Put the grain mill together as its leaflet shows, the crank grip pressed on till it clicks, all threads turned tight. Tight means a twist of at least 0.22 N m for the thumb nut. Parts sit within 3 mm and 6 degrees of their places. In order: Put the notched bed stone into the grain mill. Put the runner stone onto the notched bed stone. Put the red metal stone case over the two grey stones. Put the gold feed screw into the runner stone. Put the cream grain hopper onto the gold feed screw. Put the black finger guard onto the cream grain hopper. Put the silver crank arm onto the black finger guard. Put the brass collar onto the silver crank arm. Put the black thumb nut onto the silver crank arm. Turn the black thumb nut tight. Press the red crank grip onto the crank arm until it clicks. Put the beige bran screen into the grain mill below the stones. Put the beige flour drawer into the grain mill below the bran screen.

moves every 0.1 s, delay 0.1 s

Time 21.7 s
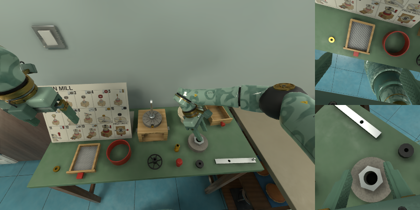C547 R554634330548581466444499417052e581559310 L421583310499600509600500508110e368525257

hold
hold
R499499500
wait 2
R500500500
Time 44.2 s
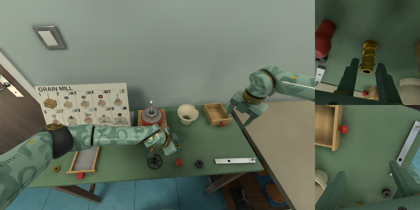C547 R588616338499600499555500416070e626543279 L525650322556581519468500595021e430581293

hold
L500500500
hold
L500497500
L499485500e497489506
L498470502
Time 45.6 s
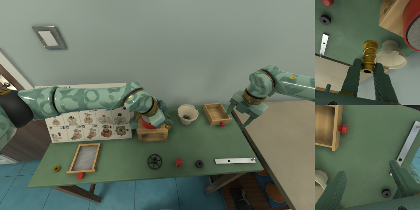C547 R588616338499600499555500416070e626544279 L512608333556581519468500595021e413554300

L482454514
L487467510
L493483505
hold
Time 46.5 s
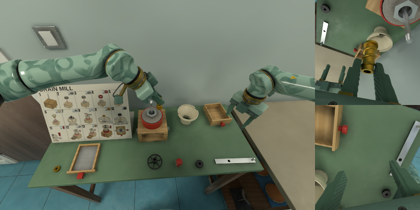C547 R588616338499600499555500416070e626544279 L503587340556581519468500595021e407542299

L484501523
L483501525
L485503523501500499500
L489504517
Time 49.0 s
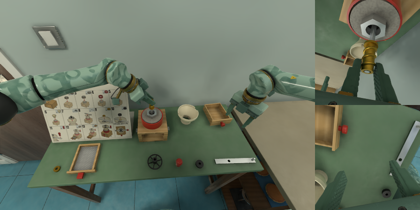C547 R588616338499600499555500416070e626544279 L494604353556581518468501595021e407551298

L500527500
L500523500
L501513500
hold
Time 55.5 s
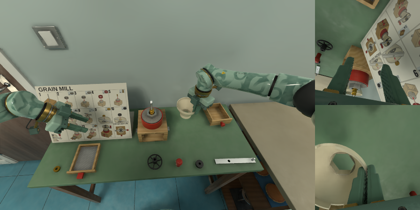C547 R548622356500600500556500417003e596550305 L424616329556581519468500595044e367551254

R470442490500505500500
R470443490500505500500
R469441490500506501500
R469443489500506501500
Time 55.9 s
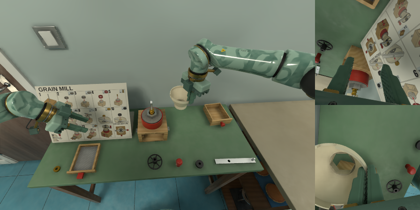C547 R536598352501600500550500414003e592538308 L424616329556581519468500595044e367551254

R466445488500506500500
R461454487500507500500
R454464485500508500500
R449481483500509501500
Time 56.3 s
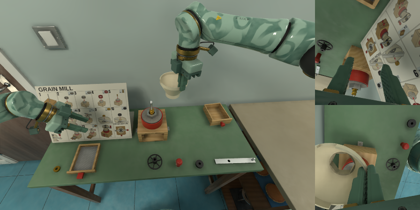C547 R521577347500600500542499409003e583527311 L424616329556581519468500595044e367551255

R446500481501510501500
R455519483501509501500
R471533488
R486541494500502501500
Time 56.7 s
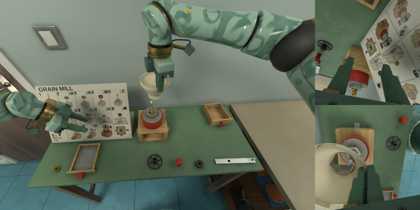C547 R501575340501600500529500404003e568527314 L424616329556581519468500595044e368551255

R496544498
R500540499
R500532499
R500520499
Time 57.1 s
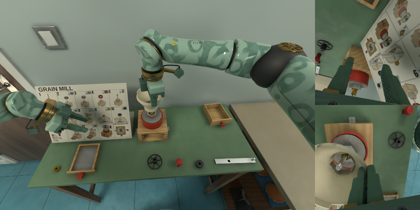C547 R497593339500600500527500404003e565538315 L424616329556581519468500595044e367551254

R500509499
hold
hold
hold
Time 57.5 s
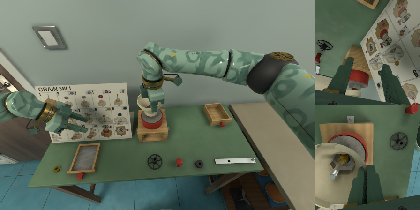C547 R497599339500600500527500404003e565542315 L424616329556581519468500595044e367551254

R503501501501499501500
R505503501502498501500
R504503501
R502501500
hold
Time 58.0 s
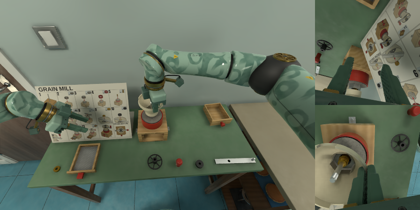C547 R498600339499600501529501404003e567542315 L424616329556581519468500595044e367551254

hold
hold
R500501500
R500503500500499501500
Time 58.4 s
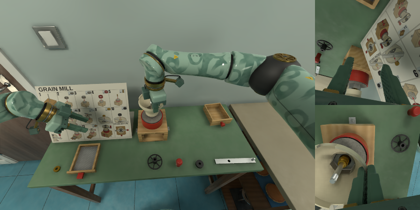C547 R498600339499600501529501404003e567542315 L424616329556581519468500595044e367551254

R500504499
R500504499
R500504500501500500500
R500504500
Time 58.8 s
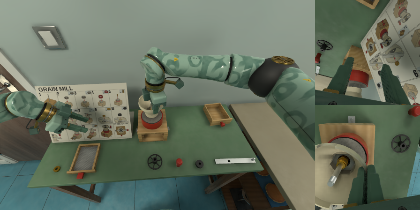C547 R498602339499600501530501405003e567544314 L424616329556581519468500595044e367551254

R500504499
R500504499
R500504499
R500505500
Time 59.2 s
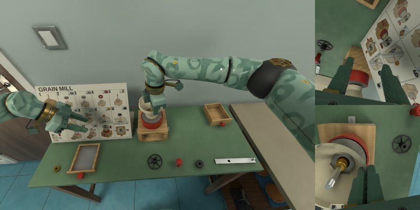C547 R498605339499600501530502405003e567545314 L424616329556581519468500595044e367551254

R500505500
R500504499
hold
hold
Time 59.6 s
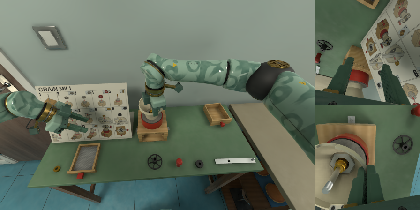C547 R498606339499600502530502405003e567546314 L424616329556581519468500595044e367551255

hold
R500499500500500500500
hold
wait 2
R500500500500500500524
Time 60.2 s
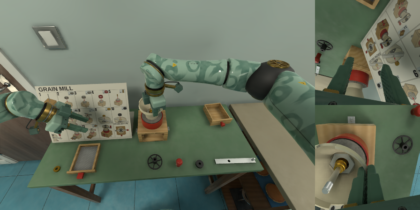C547 R498606339499600502530502405003e567546314 L424616329556581519468500595044e367551254

hold
hold
hold
R501495499
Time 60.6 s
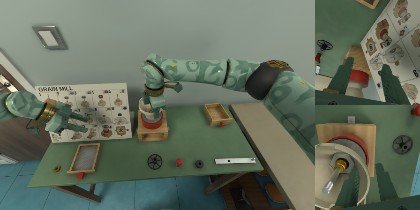C547 R498606339499600501530502405027e566546314 L424616329556581519468500595044e367551255

R501485499
R501482493
R500497476
R500517460499500500500
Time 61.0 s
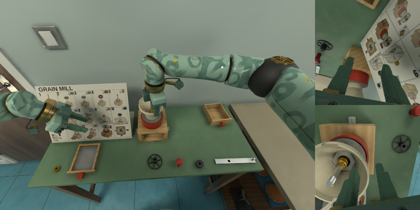C547 R498602338499600502530502405027e567544314 L424616329556581519468500595044e367551254

R501532452
R501540454499499500500
R500545457
R499548463499499500500
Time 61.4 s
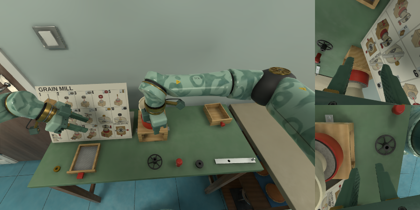C547 R498613321499600501530501405027e570552313 L424616329556581519468500595044e367551255

R498551471
R498547480499499500500
R499537489
R499524495
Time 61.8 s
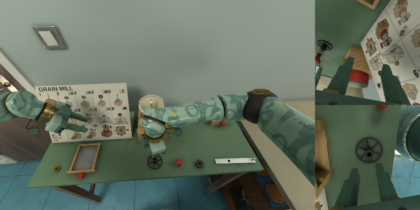C547 R498634309500600500532500405027e569566310 L424616329556581519468500595044e367551255

R499511499500500500500
hold
hold
hold
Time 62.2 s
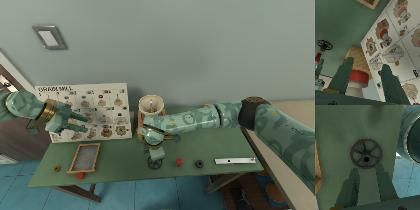C547 R497641308500600500532500405027e568570308 L424616329556581519468500595044e367551255

R502509501500500500519
R503520501
R503528501
R501528500500501500500
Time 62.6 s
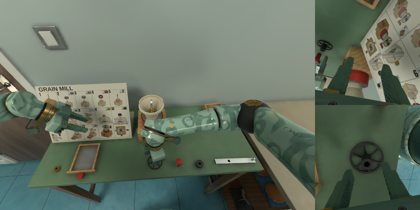C547 R498646308500600499532499405046e568572307 L424616329556581519468500595044e367551255

R500522500
R500516499
hold
R501502500
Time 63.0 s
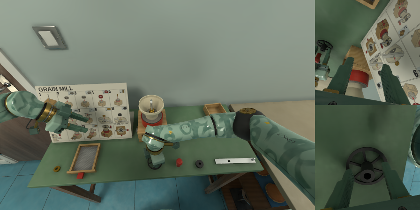C547 R498655308500600499531499405046e567577305 L424616329556581519468500595044e367551255

hold
hold
R500500499500500500460
R500500499500500500460
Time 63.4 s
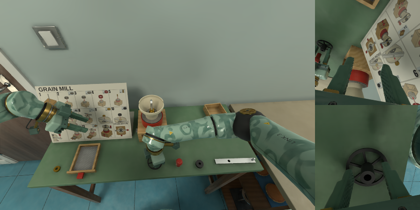C547 R498655309500600499531499405046e567578304 L424616329556581519468500595044e367551255

R500500500500500500460
R500499500
hold
hold
R500498500
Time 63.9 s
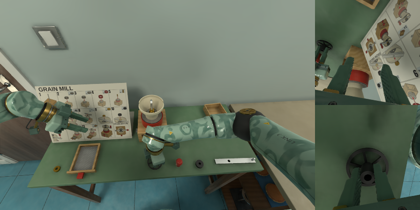C547 R498655309500600499531499405021e567578304 L424616329556581519468500595044e367551255

R500487500
R500473501
R500457505
R500446509
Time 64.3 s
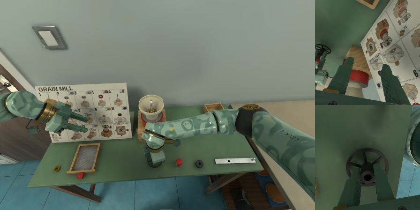C547 R498648309500600500531500405021e568575306 L424616329556581519468500595044e367551255

R499439513
R499437515500499499500
R499438515
R498438517
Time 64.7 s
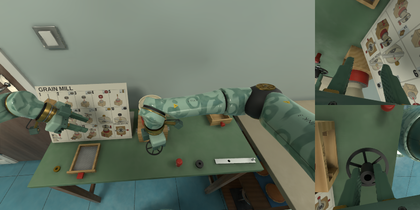C547 R498622314500600500532500405021e569561311 L424616329556581519468500595044e367551255

R497441523500500500500
R497445531
R496457541
R495470546
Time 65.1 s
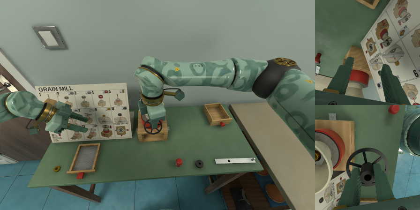C547 R496599325500600500532500405021e569545314 L424616329556581519468500595044e367551255

R496483540501500500500
R497492530
R499498516
R500500506
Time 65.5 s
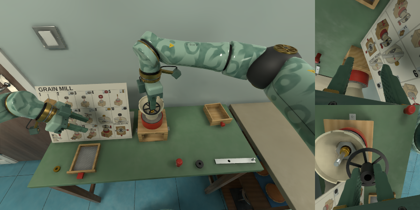C547 R495592340500600500532500405021e564538315 L424616329556581519468500595044e367551254

hold
hold
hold
hold
R499500513
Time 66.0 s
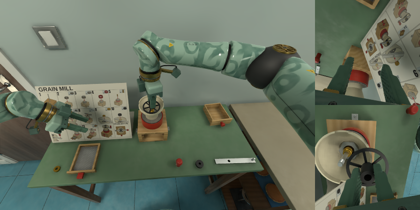C547 R495592340500600500532500405021e563538315 L424616329556581519468500595044e367551255

R498501526499500500500
R498503530
R498505526
R499504516
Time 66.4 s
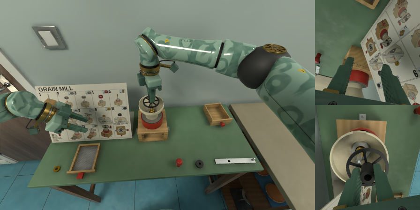C547 R494593350500600499532499405021e558538315 L424616329556581519468500595044e368551254

R500501505
R501499500500500500500
hold
hold
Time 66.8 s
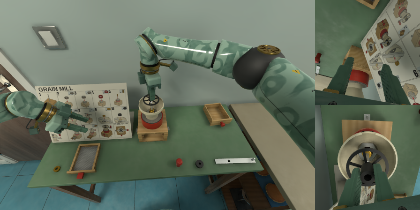C547 R494594353500600499532499405021e556538315 L424616329556581519468500595044e367551255

R500500500
R499502500
R499504500
R500506500
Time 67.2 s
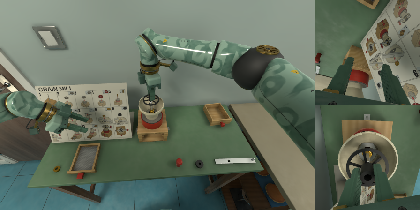C547 R494594353500600499532499405021e555538315 L424616329556581519468500595044e367551255

R500505500
R500504500
hold
hold
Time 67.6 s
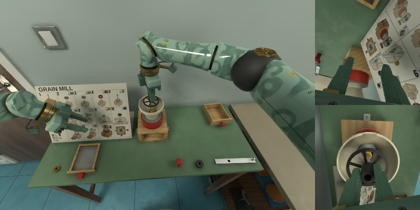C547 R494596353500600499532499405021e555539315 L424616329556581519468500595044e367551255

hold
R500512499
R500524499
R499529499
R499525500
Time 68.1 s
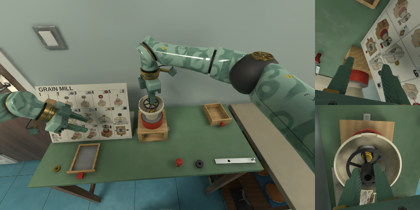C547 R494601353500600499532499405021e555542315 L424616329556581519468500595044e367551255

R499515499
hold
hold
hold
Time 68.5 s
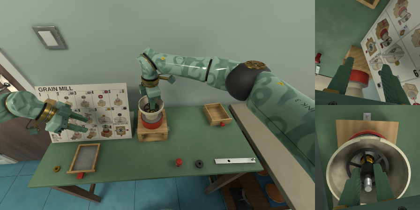C547 R494608353500600499532499405021e554547314 L424616329556581519468500595044e367551255

R500501500
R500503500
R500505500
R500505500
R500504499
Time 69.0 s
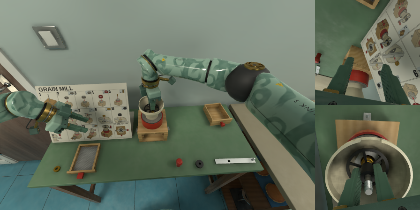C547 R494610353500600499532499405021e554547314 L424616329556581519468500595044e367551255

hold
R500500500
hold
hold
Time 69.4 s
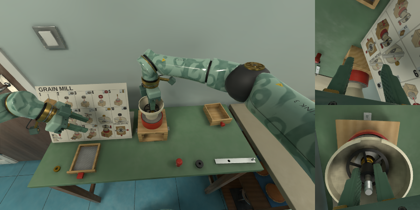C547 R494609353500600499532499405021e554547314 L424616329556581519468500595044e367551255

hold
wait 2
R500500499500500500525
hold
hold
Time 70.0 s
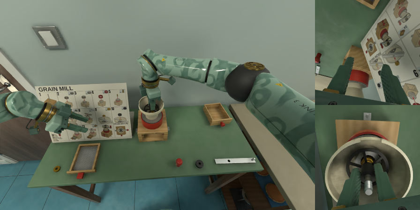C547 R494610353500600499532499405038e554547314 L424616329556581519468500595044e367551255

hold
R500493500
R500481500
R505470498
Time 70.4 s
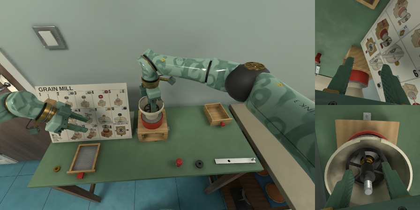C547 R494609353500600499532499405046e554547314 L424616329556581519468500595044e367551254

R516463493500501500500
R530468486500503500500
R545482478500504500500
R556496473500505500500
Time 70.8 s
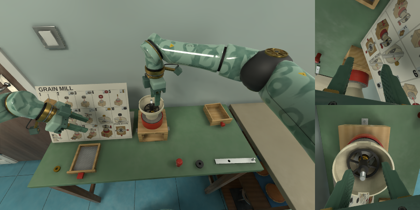C547 R500596350500600499530500405046e564539315 L424616329556581519468500595044e368551255

R560503472499505500500
R559508471499505500500
R557514472499505499500
R556521472499505499500
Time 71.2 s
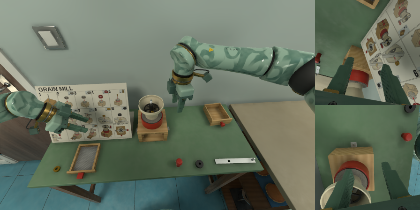C547 R523596339499600500524500403046e590540309 L424616329556581519468500595044e367551254

R554528473499505499500
R551533475499505500500
R548536476499505500500
R547538476499505500500
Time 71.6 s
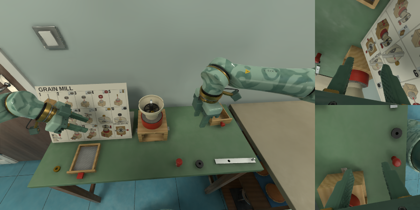C547 R546607329499600500516500401046e611545297 L424616329556581519468500595044e367551255

R546539477500504499500
R547539477500504499500
R546538477500504500500
R546538477500504500500
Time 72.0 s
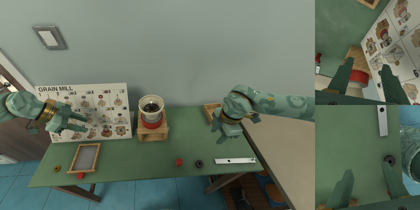C547 R565624319500600500510500401046e624551281 L424616329556581519468500595044e367551255

R543537479500504500500
R538532482500504500500
R529524486
R518514491501502499500
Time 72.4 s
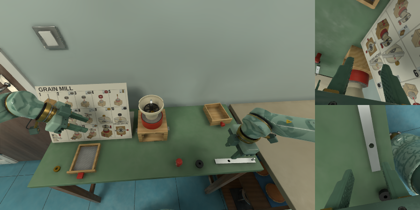C547 R583639311499600499504499400046e632552267 L424616329556581519468500595044e367551255

R508506496
R502501499500500500500
R500499500
hold
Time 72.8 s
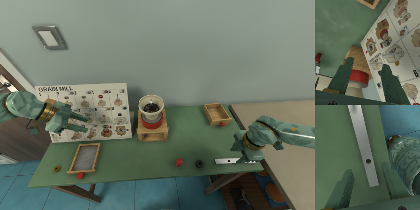C547 R588643308500600500503500400046e633552264 L424616329556581519468500595044e367551255

R500504500
R501514500
R502523499
R501528499
